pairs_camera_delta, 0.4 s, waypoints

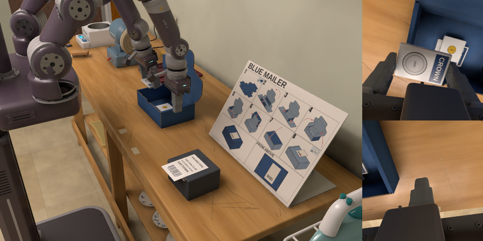R -13 -43 1247, 1 86 52, 48 45 -75, 0. L -122 -162 1440, 15 76 63, 55 47 -69, 83. Base. Camera 724, 0 -86 -52

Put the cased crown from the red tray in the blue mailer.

R: position x=+0 y=+0 z=+0 | L: position x=+43 y=+69 z=-21 rotation rx=-0.4 ry=+0.1 rz=-0.1 grip=-10 | base forward=+0 left=+0 turn_left=+0.0
